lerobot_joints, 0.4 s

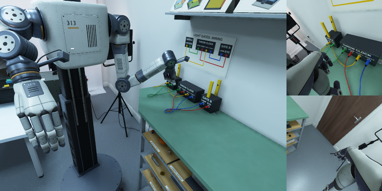R joints 40 65 -41 136 -135 84 -122, 456 -252 262, 0 0 -100, 100 0 0, 96, tips 15 -12 123, 21 106 124, 4 106 125, -13 107 122, -28 104 102. L joints -1 2 38 127 -39 -115 85, 264 522 147, 20 17 -96, 75 -67 4, 28, tips 16 -17 107, 16 -77 108, 6 -43 74, -10 -40 65, -22 -40 58. Torso joints 843. Base. Camera 860 -307 546, -65 61 -45, 67 74 5
{"right_j1.pos": 39.6, "right_j2.pos": 65.2, "right_j3.pos": -41.5, "right_j4.pos": 135.6, "right_j5.pos": -134.5, "right_j6.pos": 84.5, "right_j7.pos": -122.1, "right_grip.pos": 100, "right_thumb_x.pos": 14.9, "right_thumb_y.pos": -12.0, "right_thumb_z.pos": 123.1, "right_index_x.pos": 21.1, "right_index_y.pos": 105.6, "right_index_z.pos": 124.2, "right_middle_x.pos": 3.9, "right_middle_y.pos": 106.3, "right_middle_z.pos": 125.3, "right_ring_x.pos": -12.6, "right_ring_y.pos": 106.7, "right_ring_z.pos": 121.6, "right_little_x.pos": -28.2, "right_little_y.pos": 104.4, "right_little_z.pos": 102.2, "left_j1.pos": -0.7, "left_j2.pos": 2.3, "left_j3.pos": 38.3, "left_j4.pos": 127.1, "left_j5.pos": -38.5, "left_j6.pos": -114.9, "left_j7.pos": 84.6, "left_grip.pos": 29, "left_thumb_x.pos": 16.1, "left_thumb_y.pos": -16.8, "left_thumb_z.pos": 106.9, "left_index_x.pos": 16.2, "left_index_y.pos": -76.7, "left_index_z.pos": 107.9, "left_middle_x.pos": 6.3, "left_middle_y.pos": -43.4, "left_middle_z.pos": 73.9, "left_ring_x.pos": -9.8, "left_ring_y.pos": -40.4, "left_ring_z.pos": 65.0, "left_little_x.pos": -21.6, "left_little_y.pos": -39.7, "left_little_z.pos": 58.5, "t1.pos": 842.9, "forward.pos": 0.0, "left.pos": 0.0, "turn_left.pos": 0.0}

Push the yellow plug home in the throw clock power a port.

{"right_j1.pos": 39.6, "right_j2.pos": 65.2, "right_j3.pos": -41.5, "right_j4.pos": 135.7, "right_j5.pos": -134.6, "right_j6.pos": 84.5, "right_j7.pos": -122.1, "right_grip.pos": 100, "right_thumb_x.pos": 14.9, "right_thumb_y.pos": -12.0, "right_thumb_z.pos": 123.1, "right_index_x.pos": 21.1, "right_index_y.pos": 105.6, "right_index_z.pos": 124.3, "right_middle_x.pos": 3.9, "right_middle_y.pos": 106.3, "right_middle_z.pos": 125.3, "right_ring_x.pos": -12.6, "right_ring_y.pos": 106.7, "right_ring_z.pos": 121.6, "right_little_x.pos": -28.2, "right_little_y.pos": 104.3, "right_little_z.pos": 102.2, "left_j1.pos": -1.2, "left_j2.pos": 0.3, "left_j3.pos": 37.7, "left_j4.pos": 132.0, "left_j5.pos": -39.4, "left_j6.pos": -115.3, "left_j7.pos": 79.0, "left_grip.pos": 29, "left_thumb_x.pos": 15.5, "left_thumb_y.pos": -17.3, "left_thumb_z.pos": 106.7, "left_index_x.pos": 16.9, "left_index_y.pos": -76.5, "left_index_z.pos": 107.8, "left_middle_x.pos": 6.3, "left_middle_y.pos": -43.8, "left_middle_z.pos": 73.6, "left_ring_x.pos": -9.8, "left_ring_y.pos": -40.4, "left_ring_z.pos": 66.1, "left_little_x.pos": -21.4, "left_little_y.pos": -38.7, "left_little_z.pos": 59.6, "t1.pos": 843.1, "forward.pos": 0.0, "left.pos": 0.1, "turn_left.pos": 0.0}
